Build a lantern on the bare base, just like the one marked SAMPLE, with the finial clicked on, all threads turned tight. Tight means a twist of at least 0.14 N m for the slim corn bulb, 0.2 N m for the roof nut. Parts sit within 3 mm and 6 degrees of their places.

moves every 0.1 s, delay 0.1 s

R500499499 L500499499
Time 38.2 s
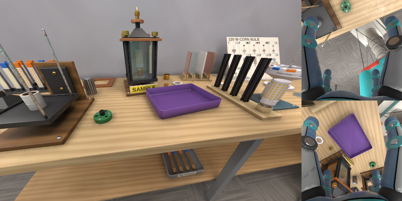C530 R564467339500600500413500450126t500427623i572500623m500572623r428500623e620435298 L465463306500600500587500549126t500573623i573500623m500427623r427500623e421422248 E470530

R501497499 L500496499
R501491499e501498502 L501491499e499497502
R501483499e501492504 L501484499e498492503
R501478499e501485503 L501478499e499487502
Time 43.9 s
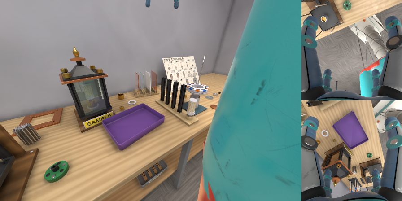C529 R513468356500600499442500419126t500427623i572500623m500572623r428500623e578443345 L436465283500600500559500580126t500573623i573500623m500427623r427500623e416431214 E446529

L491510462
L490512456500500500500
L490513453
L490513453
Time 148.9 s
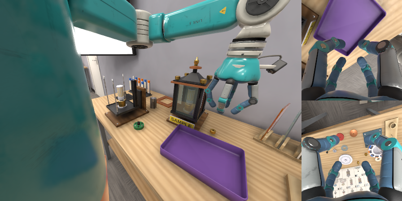C524 R585493185500600500532500595060t500464623i536500623m500537623r463500623e587455114 L558533304500600501567501426035t500524623i524500623m500475623r476500623e499482346 E557524

L537504460
L536504461
L535505462499500499500
L536505460
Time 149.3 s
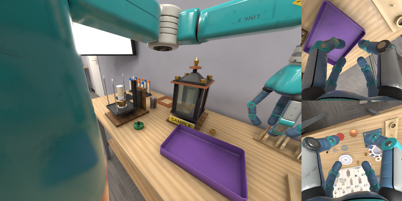C524 R585493185500600500532500595060t500464623i536500623m500537623r463500623e587455114 L574536287500600501568501426035t500524623i524500623m500475623r476500623e516484330 E557524

L536504460
L534504463
L529504469
L521502477
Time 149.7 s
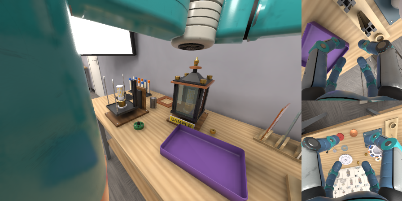C524 R585493185500600500532500595060t500464623i536500623m500537623r463500623e587456114 L589538271500600501567501426035t500524623i524500623m500475623r476500623e528483310 E557524

L511500487
L503499496500500500500
hold
hold
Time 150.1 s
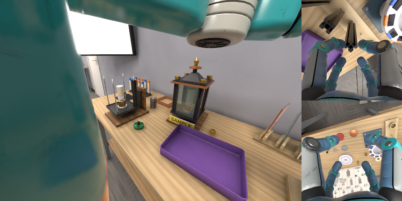C524 R585493185500600500532500595060t500464623i536500623m500537623r463500623e587455114 L592539267500600501567501426035t500524623i524500623m500475623r476500623e530483305 E557524

L500508500500501499500t500495500i495500500m500504500r504500500
L500518501m500505500r505500500
L500521501t500494500i494500500m500505500
L500518500t500495500i494500500m500505500r505500500
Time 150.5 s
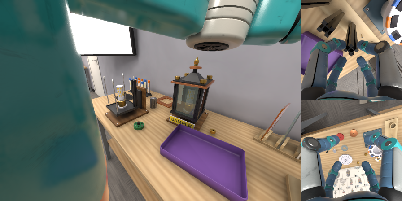C524 R585493185500600500532500595060t500464623i536500623m500537623r463500623e587455114 L592544268500600501567500426028t500520623i520500623m500479623r480500623e529486304 E557524

L499510499t500495500i494500500m500505500r505500500
L499503500t500495500i494500500m500505500r505500500
Lt500495500i494500500m500505500r505500500
Lt500498500i499500500m500505500r501500500
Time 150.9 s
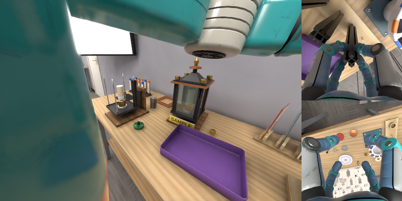C524 R585493185500600500532500595060t500464623i536500623m500537623r463500623e587455114 L592548268501600501567500426017t500514624i515500624m500484624r484500624e529488304 E557524

Lt500493496i488500494m500510495r510500495
L499499500t500480487i471500479m500527481r528500481
L499498500t500470476i460500462m500538464r539500464
L499496500t500469474i459500458m500540461r540500461
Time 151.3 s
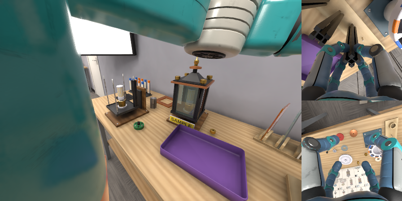C524 R585493185500600500532500595060t500464623i536500623m500537623r463500623e587455114 L592548268500600501567500426012t500513623i513500623m500487622r487500622e529488304 E557524

L500492500i459500459m500539463r539500462
L500487500i460500460m500538464r539500463
L499483499
L499480499
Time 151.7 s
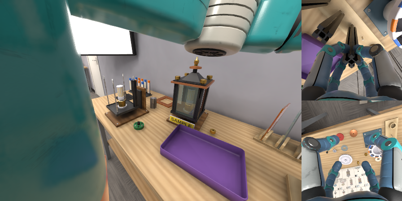C524 R585493185500600500532500595060t500464623i536500623m500537623r463500623e587455114 L593545268501600501567500426011t500512622i512500622m500487622r487500622e529485305 E557524

L499479499
L499481499
L499488500
hold
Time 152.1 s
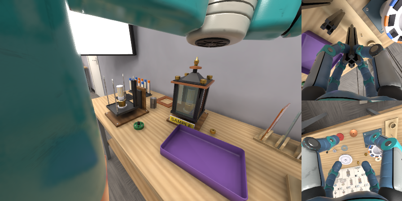C524 R585493185500600500532500595060t500464623i536500623m500537623r463500623e587455114 L592537268501600501567500426011t500512622i512500622m500487622r487500622e530482306 E557524

hold
hold
L490494510500497500500
L479489521500494500500
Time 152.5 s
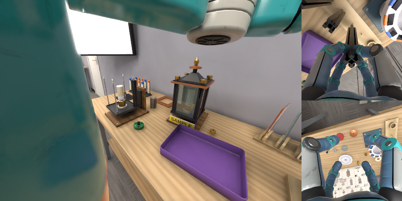C524 R585493185500600500532500595060t500464623i536500623m500537623r463500623e587455114 L592537268500600501567500426011t500512622i512500622m500487622r487500622e529481308 E557524

L470485531500491500500
L466483535500489500500
L465482536500488500500e472499543
L464482537500488501500
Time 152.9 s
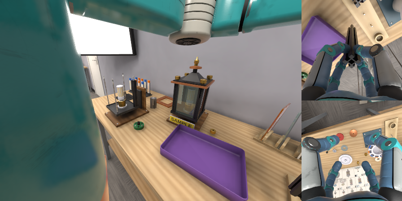C524 R585493185500600500532500595060t500464623i536500623m500537623r463500623e587455114 L577530284501600501579500438011t500512622i512500622m500487622r487500622e518480328 E557524

L464482537500488501500
L463482537500488500500
L463483537500488500500
L464482537500488501500
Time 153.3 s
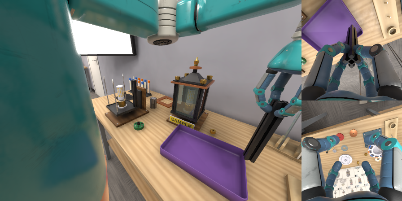C524 R585493185500600500532500595060t500464623i536500623m500537623r463500623e587456114 L561522301501600501589500454011t500512622i512500622m500487622r487500622e502478344 E557524

L465482537500489501500
L464482537501489500500
L464482536501489500500
L464482536500488501500
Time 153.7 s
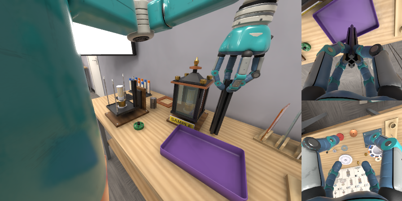C524 R585493185500600500532500595060t500464623i536500623m500537623r463500623e587456114 L546515318501600501595500470011t500512622i512500622m500487622r487500622e484473355 E557524

L464482537500488501500i460501460r538501464
L464482537500489500500
L465482536500489500500
L464482537500488500500
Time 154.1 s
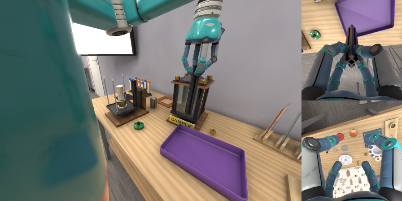C524 R585493185500600500532500595060t500464623i536500623m500537623r463500623e587456114 L531508335500600501599500488011t500512622i512500622m500487622r487500622e463467359 E557524

L464482537500488501500
L465482536501489501500
L465482536501488500500
L465482536500488500500
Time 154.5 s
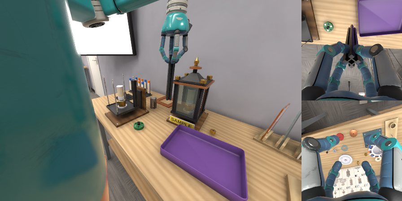C524 R585493185500600500532500595060t500464623i536500623m500537623r463500623e587456114 L517501350500600501600500504011t500512622i512500622m500487622r487500622e443461358 E557524

L464482537500489500500
L464482537500489500500
L465482536500488500500i460501460m501538464r538501464
L464482537500488501500i460501460m501538464r538501464
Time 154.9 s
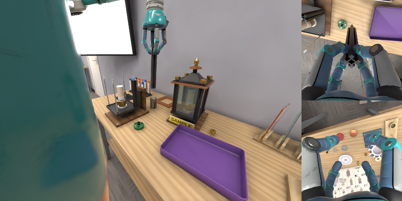C524 R585493185500600500532500595060t500464623i536500623m500537623r463500623e587456114 L500493369500600501597499524011t500512622i512500622m500487622r487500622e430454353 E557524

L465483536501489501500i460501460m501538464r538501464
L465484536501488500500i460501460m501538464r538501464
L464486537500488500500i460501460m501538464r538501464
L463489538500488500500i460501460m501538464r538501464
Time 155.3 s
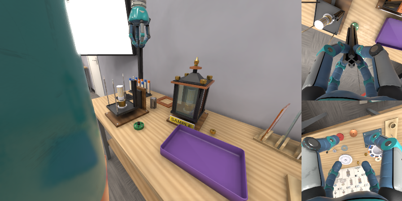C524 R585493185500600500532500595060t500464623i536500623m500537623r463500623e587456114 L486487384500600501592500540011t500512622i512500622m500487622r487500622e423451349 E557524

L463493538501488500500i460501460m501538464r538502464
L463495538501488500500i460501460m501538464r538502464
L464496538500488500500i460501460m501538464r538502464
L465497537500488500500i460501460m501538464r538502464
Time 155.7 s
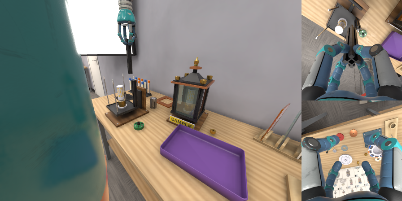C524 R585493185500600500532500595060t500464623i536500623m500537623r463500623e587456114 L468485404500600501582499558011t500512622i512500622m500487622r487500622e423451349 E557524

L470498532501490500500i460502460m501538464r538502464
L478498523501493500500i460502460m501538464r538502464
L488497512500496501500i460502460m501538464r538502464
L497498503i460502459m501538464r538502464
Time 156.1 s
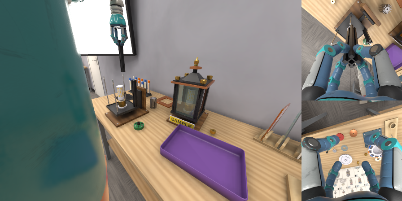C524 R585493185500600500532500595060t500464623i536500623m500537623r463500623e587456114 L458485414500600501575499567011t500512622i512500622m500487622r487500622e427453352 E557524

L500498500501500500500i460502459m501538464r538502464
Li460502459m501538464r538502464
Li460502460m501538464r538502464
L500499499i460502460m501538464r538502464
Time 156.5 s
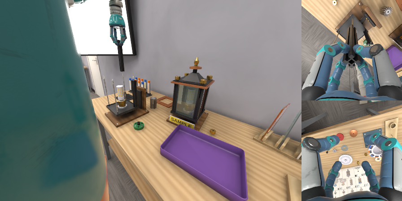C524 R585493185500600500532500595060t500464623i536500623m500537623r463500623e588456114 L458485415500600501574499567011t500512622i512500622m500487622r487500622e427453352 E557524

L501503500i460502460m501538465r538502465
L501507500i460502460m501538465r538502465
L500507500i460502459m501538464r538502464
L499505500i460502459m501538464r538502464
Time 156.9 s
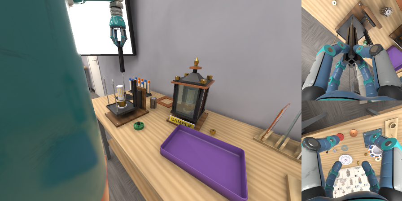C524 R585493185500600500532500595060t500464623i536500623m500537623r463500623e587456114 L459488415500600501574499567011t500512622i512500622m500487622r487500622e426454352 E557524

L500504500i460502460m501538465r538502465
L500504499i460502460m501538465r538502465
Li460502460m501538465r538502465
Li460502460m501538465r538502465
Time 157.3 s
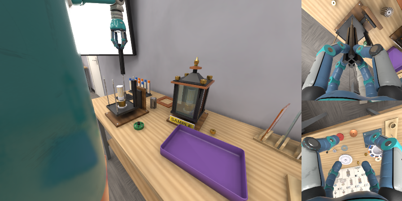C524 R585493185500600500532500595060t500464623i536500623m500537623r463500623e587456114 L459490415500600501574499567011t500512622i512500622m500487622r487500622e425454351 E557524

Li460502460m501538465r538502465
Li460502460m501538465r538502465
L500501500i460502460m501538465r538502465
L500513500t501470474i460502460m501538465r538502465
L500526500i460502460m501538465r538502465
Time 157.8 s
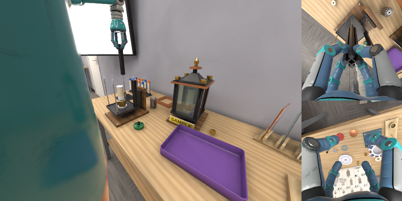C524 R585493185500600500532500595060t500464623i536500623m500537623r463500623e587456114 L459492415500600501574499567011t500512622i512500622m500487622r487500622e425454351 E557524

L500536499i460502460m501538465r538502465
L500543499i460502459m501538465r538502464
L500544500i460502459m501537465r538502464
L500545500i460502459m501537465r538502464
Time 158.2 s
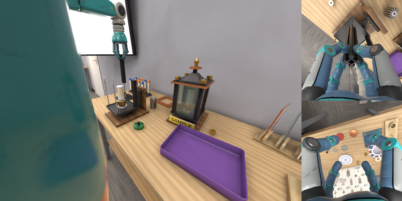C524 R585493185500600500532500595060t500464623i536500623m500537623r463500623e588456114 L459511415500600501574499567011t500512622i512500622m500487622r487500622e423456351 E557524

L500545499i460502460m501537465r538502465
L501543499500501500500i460502460m501537466r538502465
L501537499i460502460m501537466r538502465
L501529499i460502460m501537466r538502465e504508504
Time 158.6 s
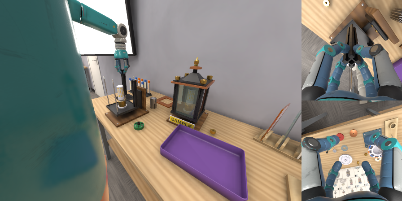C524 R585493185500600500532500595060t500464623i536500623m500537623r463500623e588456114 L459530414500600501574500567011t500512622i512500622m500487622r487500622e423461352 E557524

L502519499i460502460m501537466r538502465
L502511499i460502460m501537466r538502465
L501505499i460502460m501537466r538502465
Li460502460m501537466r538502465
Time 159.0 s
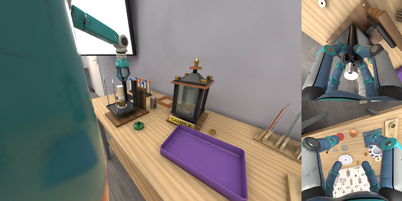C524 R585493185500600500532500595060t500464623i536500623m500537623r463500623e588456114 L459537415500600501574499567011t500512622i512500622m500487622r487500622e424463353 E557524

Li460502460m501537466r538502465
Li460502460m502537466r538502465
R500499502t500503500i496500500m500496500r503500500 Lt500476482i466502472m501531476r531502476
R503501515500502500500t500511500i488500500m500488500r511500500 Lt500491495i486501493m501512494r512501494
R506504530500505500500 Lt500501500i501500500m500499500r499500500
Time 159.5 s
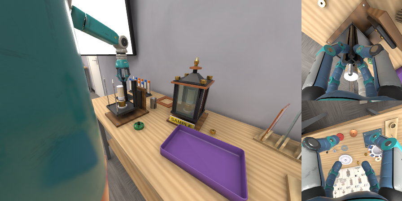C524 R586494186500600500532500595057t500465623i535500623m500535623r464500623e591457117 L459537415500600502574499567012t500512622i513500623m500487622r487500622e424463353 E557524

R509506542500507500500t500502500i498500500m500498500r503500500 L502498500t500502500i502500500m500498500r498500500
R509507549500508500500t500509497i486500495m500486495r514500496e528507551 L502494499t500503500i502500500m500498500r497500500
R509507553501509500500t500502500i497500500m500497500r502500500e520495551 L501482500t500503499i503500499m500497499r497500499
R509506552501509500500t500508498i488500496m500488496r511500496e515494548 L501469498t500508500i508500499m500492500r492500500
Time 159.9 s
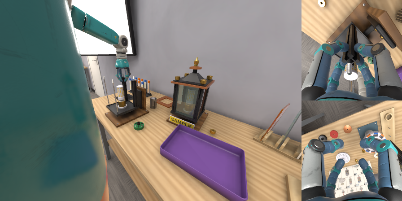C524 R589497206500600500542500591034t500476622i523500621m500523621r476500621e603461139 L459535414500600501574500567019t500516622i517500624m500483623r484500622e423462352 E557524

R510507551501508500500t500518491i474500486m500475486r525500486 L504461489i509500499m500491500r492500501
R510507552501508500500t500503500i495500499m500495499r505500499 L508461479t500506501i506500500m500494501
R509507552501509500500t500493504i510500505m500510505r491500505 L513470468
R509508552500509499500t500488506i517500508 L517480458
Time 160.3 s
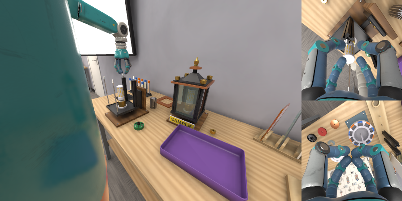C524 R594501232499600500555501583017t500482621i512500619m500513619r486500619e607462162 L463519406500600501575499567035t500524623i524500623m500475623r477500623e419453348 E557524

R509512551500508499500 L519485454
R509517547501507500500 L519487454
R508527542501507500500 L519486454
R507536536501506500500 L519486455
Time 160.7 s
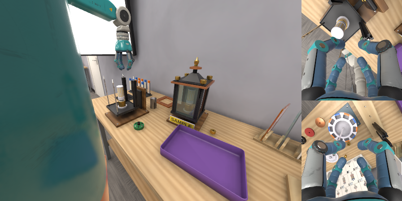C524 R598510253500600499565501576034t500476623i523500623m500524623r476500623e606467182 L471513385500600501575499567035t500524623i524500623m500475623r476500623e414444341 E557524

R507540534501505500500 L519486455
R507541534501506499500 L519486454
R506540533501506499500 L518487455
R506539532501505500500 L519487454
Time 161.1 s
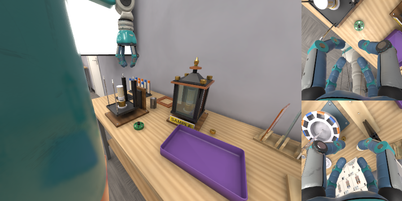C524 R602528268500600499571500570035t500476623i524500623m500524623r476500623e601476196 L480507365500600501575499567035t500524623i524500623m500475623r476500623e413441339 E557524

R505533527501504500500 L519486454
R504526519501503500500 L519487455
R502514509 L519487454
R500503502 L519486455
